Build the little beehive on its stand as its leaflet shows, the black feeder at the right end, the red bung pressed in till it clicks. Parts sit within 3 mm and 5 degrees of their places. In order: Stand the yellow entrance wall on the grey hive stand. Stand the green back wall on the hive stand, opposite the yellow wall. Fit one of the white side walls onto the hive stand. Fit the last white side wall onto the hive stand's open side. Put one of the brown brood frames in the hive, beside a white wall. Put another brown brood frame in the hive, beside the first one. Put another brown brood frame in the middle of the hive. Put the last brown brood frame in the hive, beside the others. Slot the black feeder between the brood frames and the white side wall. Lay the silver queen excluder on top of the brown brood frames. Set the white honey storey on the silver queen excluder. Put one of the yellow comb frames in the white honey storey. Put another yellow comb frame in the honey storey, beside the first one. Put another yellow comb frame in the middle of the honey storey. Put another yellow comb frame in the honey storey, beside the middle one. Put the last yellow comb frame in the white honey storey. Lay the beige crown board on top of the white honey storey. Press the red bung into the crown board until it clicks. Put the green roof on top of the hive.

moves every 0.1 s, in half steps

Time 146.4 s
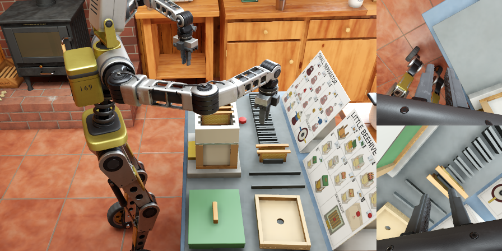C538 R568720532499600500548500588029e509662488 L492710635500600500576500435018e439643683

R533572509499424497500
R531586508498430499500
R523594507500448500500
R514592503501470498500
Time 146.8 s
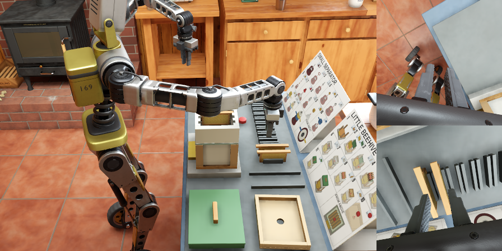C538 R573738533499600500505500600029e512670497 L492710635500600500576500435018e439643683

R504572500501486498500
R500548500
R500522500
hold
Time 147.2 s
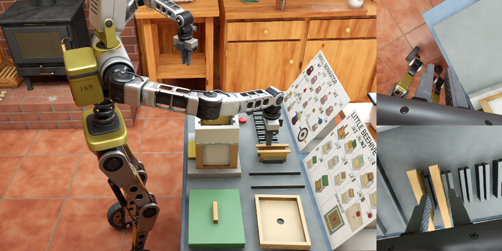C538 R574747533500600500502500600029e512676499 L492710635500600500576500435018e439643683

R500500500
hold
R500504500
R502518501
R502532501500502500500
R500534500
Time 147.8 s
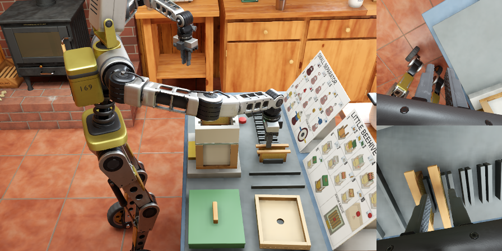C538 R574751533500600500502500600029e512678500 L492710635500600500576500435018e439643683

R500524500
R499514502
hold
hold
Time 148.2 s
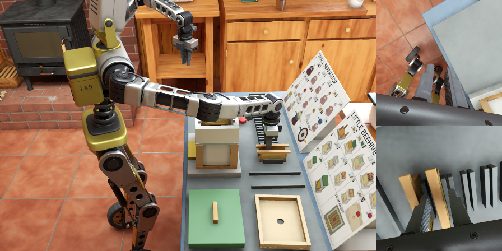C538 R574754533500600500502500600029e512680502 L492710635500600500576500435018e439643683

R501498498500500500471
hold
hold
hold
R500498500
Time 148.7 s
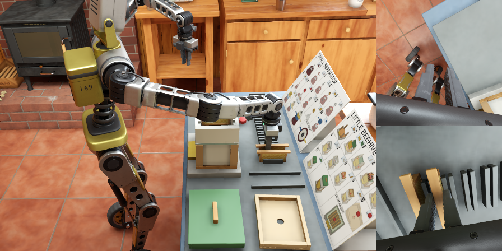C538 R574754533500600500502500600013e512680501 L492710635500600500576500435018e439643683

R500480500
R500456500
R500428500
R500408500
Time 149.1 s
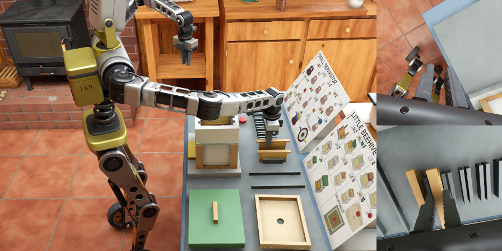C538 R574748533500600500502500600013e512675499 L492710635500600500576500435018e439643683

R500396500
R498392499
R494390500
R487392499
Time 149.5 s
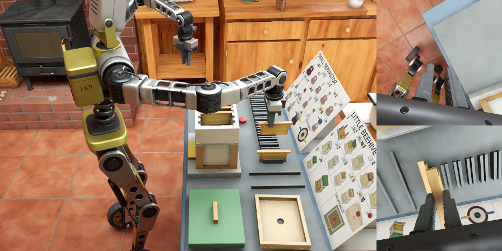C538 R573722533500600500502500600013e512665495 L492710635500600500576500435018e439643683

R475396497
R461400495e483450467
R441410491
R425424489
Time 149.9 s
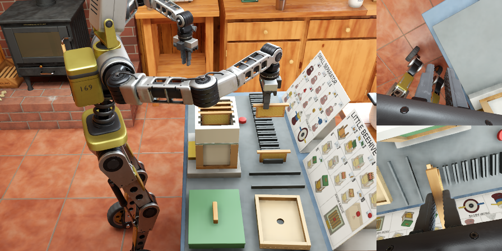C538 R565701532501600500502500600013e508655488 L492710635500600500576500435018e439643683

R412442488
R402456487
R396468486
R394478485
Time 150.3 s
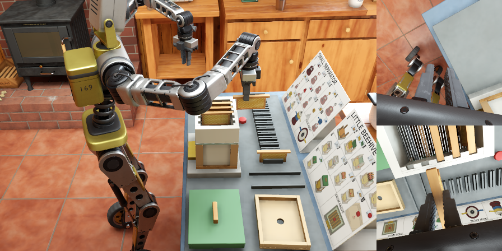C538 R545690529501600500502500600013e501652475 L492710635500600500576500434018e439643683

R392482485
R393486487
R401498488
R416516490e467506465
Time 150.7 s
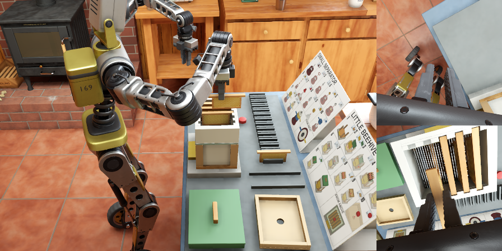C538 R522687526501600500502500600013e493654464 L492710635500600500576500435018e439643683

R447532494
R477536497
R496524500
hold
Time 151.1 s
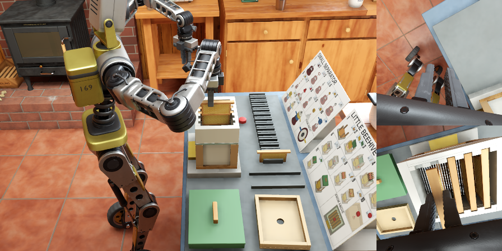C538 R515693525500600500502500600013e489656461 L492710635500600500576500435018e439643683

hold
R502516501
R504534501
R504552501
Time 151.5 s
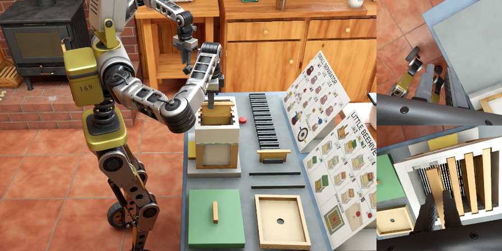C538 R516697526500600500502500600013e489657461 L492710635500600500576500435018e439643683

R502558501
R500550500
R500536500
R500524500
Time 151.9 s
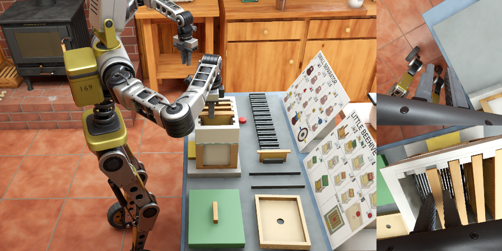C538 R516706526500600500502500600013e489660460 L492710635500600500576500434018e439643683

R500518500
R500514500
R500518500
R500516500
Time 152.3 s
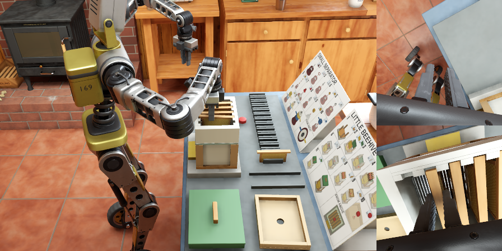C538 R516709526500600500502500600013e489661460 L492710635500600500576500435018e439643683

hold
hold
R500506500
R500500500
R500492500
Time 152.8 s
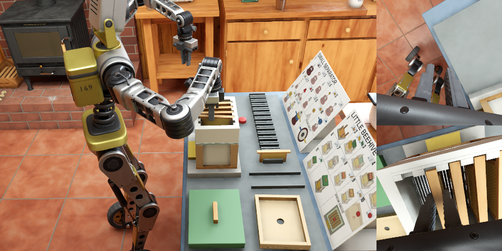C538 R516709526500600500502500600013e489661460 L492710635500600500576500435018e439643683

R500488500
R500490500
hold
hold
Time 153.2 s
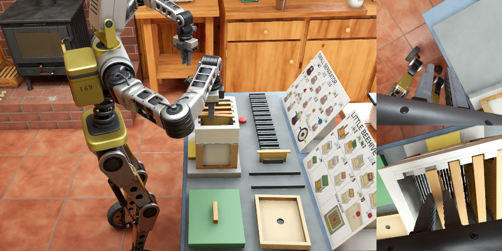C538 R516708526500600500502500600013e489660460 L492710635500600500576500435018e439643683

hold
R505504498500500496500
R508510497499498491500
R508516497499500491500
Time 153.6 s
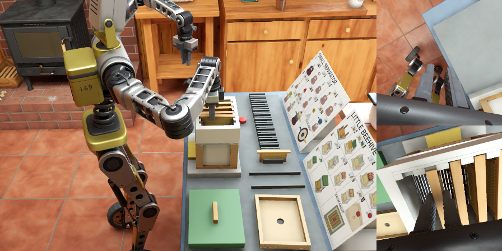C538 R517709525504600500502500600013e488661459 L492710635500600500576500435018e439643683

R505516498
R503516499
R500516500
R500514500
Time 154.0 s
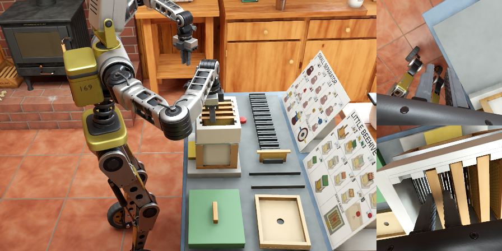C538 R517711525506600500502500600013e488662459 L492710635500600500576500435018e439643683

hold
hold
R502502501500500500500
hold
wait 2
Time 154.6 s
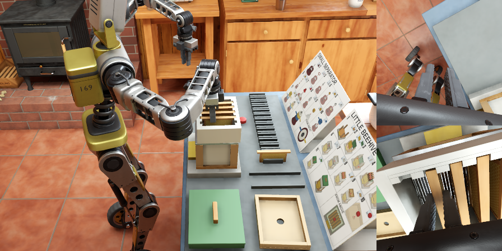C538 R518711525506600500502500600013e488662459 L492710635500600500576500435018e439643683

R500500500
hold
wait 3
R500500500500500500510
R500500500500500500504
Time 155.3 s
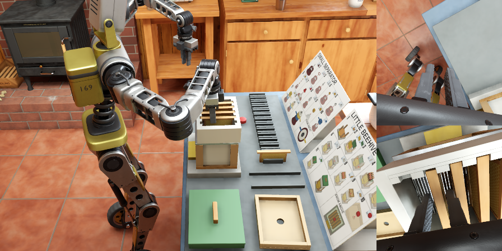C538 R518711525506600500502500600023e488662459 L492710635500600500576500435018e439643683

hold
hold
R500494500
R498480499501500503500
R504456500
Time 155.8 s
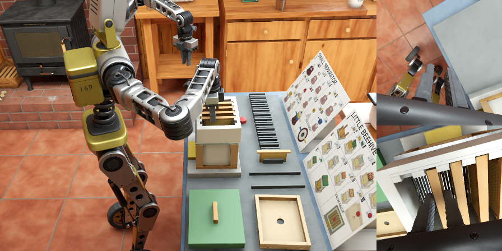C538 R517709525506600500502500600017e488661459 L492710635500600500576500435018e439643683

R515430500
R540430501499500502513
R573458501
R593494499499500502500
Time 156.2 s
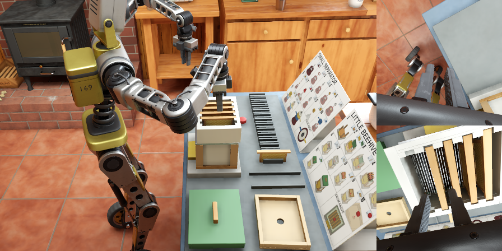C538 R526696525504600500502500600030e492658463 L492710635500600500576500435018e439643683

R598526498499500502500
R598544498499500502500e533502537
R596550497499500502500
R595554499
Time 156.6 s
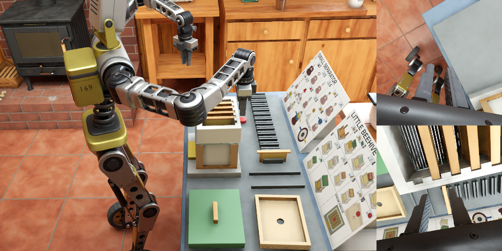C538 R547703525502600500502500600030e499658471 L492710635500600500576500434018e439643683

R589562499499500502500
R583570497
R574580497
R563590499500498500500
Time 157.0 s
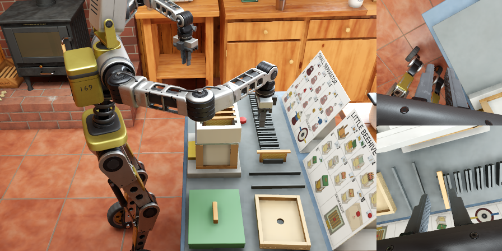C538 R564718524500600500502500600030e507663482 L492710635500600500576500434018e439643683

R552596499
R539600500
R524598499
R513584499
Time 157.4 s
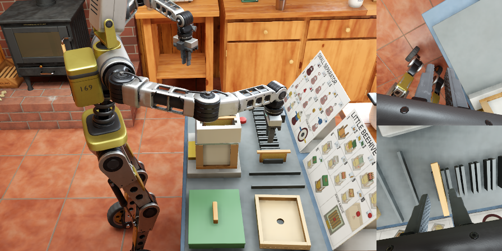C538 R573736525499600500502500600030e510672491 L492710635500600500576500435018e439643683

R507562499
R503536499
hold
hold
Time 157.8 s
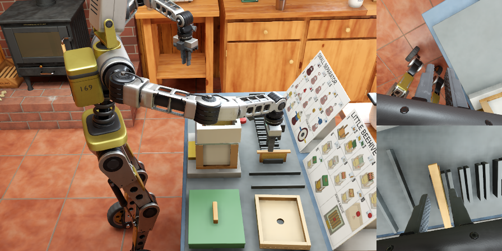C538 R574747524500600500502500600030e511676494 L492710635500600500576500435018e439643683

R500500500
hold
R500490500
R497470501
R490444504500502500510
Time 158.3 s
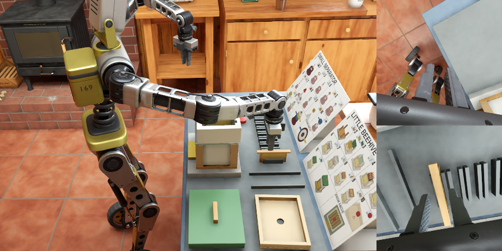C538 R574744524500600500501500600030e511675493 L492710635500600500576500435018e439643683

R475422507
R455416514500500500530
R435420521e483458452
R423428525499500502521
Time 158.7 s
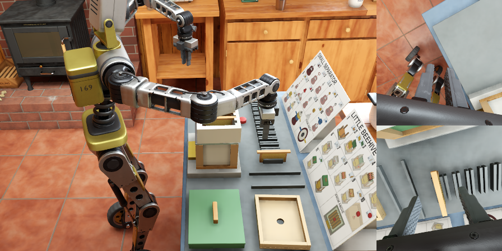C538 R565727527501600500502500600060e508667484 L492710635500600500576500435018e439643683

R420432526
R426442524501500503509
R437456518
R452474511
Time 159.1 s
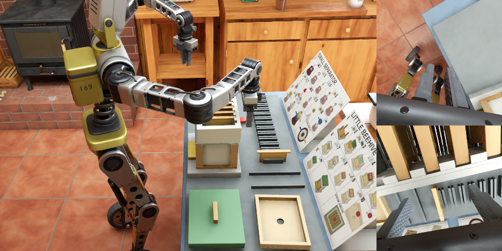C538 R549715532500600500502500600090e504662477 L492710635500600500576500435018e439643683

R472490506
R484500502
R489502500
R491500501
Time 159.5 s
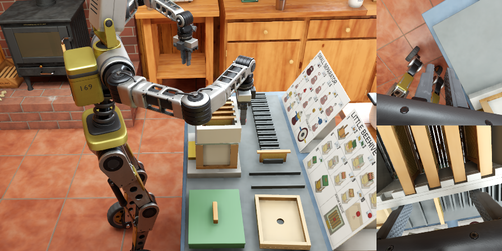C538 R545713533500600500502500600090e502662475 L492710635500600500576500434018e439643683

R491500501500500500500
hold
R496500500
hold
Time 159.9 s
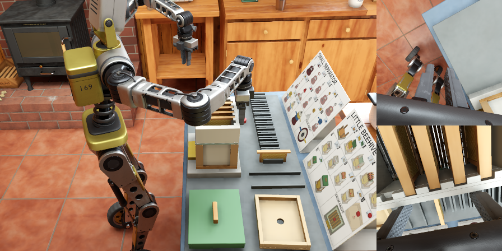C538 R544713533500600500502500600090e502662475 L492710635500600500576500435018e439643683

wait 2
R498500499
R496500500
hold
R500500500
R515502500
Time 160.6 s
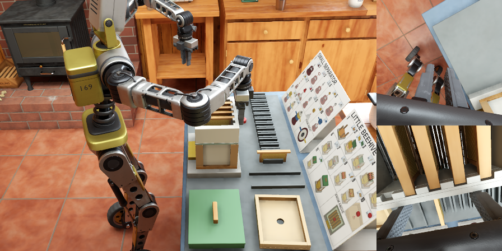C538 R543713533500600500502500600090e502662474 L492710635500600500576500435018e439643683

R533506498500500500486
R551522492
R562542486500500500469
R568558480
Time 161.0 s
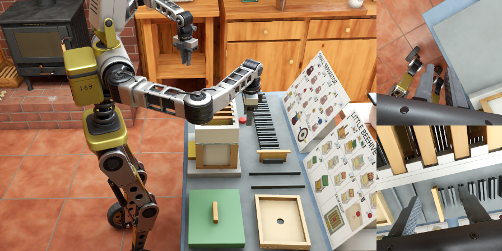C538 R553718531499600500502500600057e505663479 L492710635500600500576500435018e439643683

R572568477500500500482
R572572475
R570574476499500497491
R557576482
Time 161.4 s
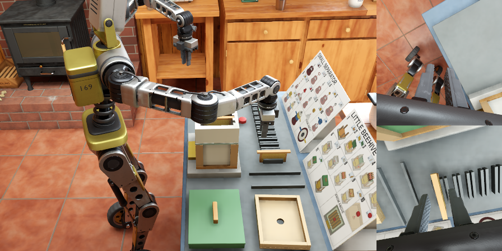C538 R568733526499600500502500600030e509670487 L492710635500600500576500435018e439643683

R540574486
R523560492
R510542497
R502522501
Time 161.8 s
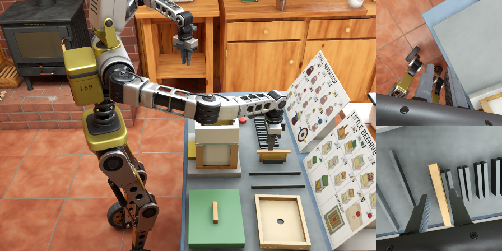C538 R574746524499600500502500600030e511676494 L492710635500600500576500434018e439643683

hold
hold
hold
R500516500
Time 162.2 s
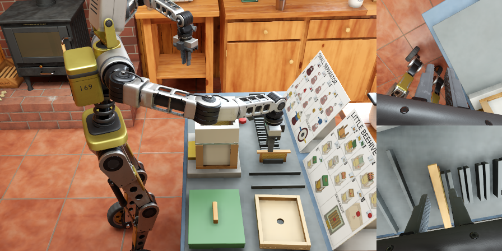C538 R574747524500600500502500600030e511676494 L492710635500600500576500435018e439643683

R500534500
R497536501
R500526500
R500514500
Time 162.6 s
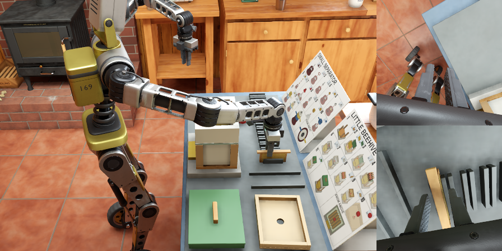C538 R574754524500600500502500600030e511680496 L492710635500600500576500435018e439643683

hold
hold
R500498500500500500482
hold
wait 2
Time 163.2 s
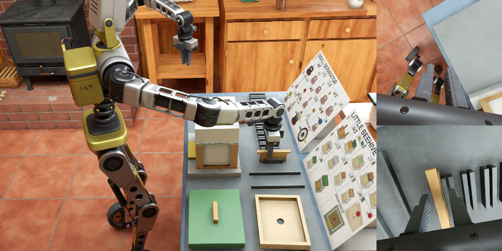C538 R574754524500600500502500600030e511680496 L492710635500600500576500435018e439643683

hold
hold
hold
hold
R500498500
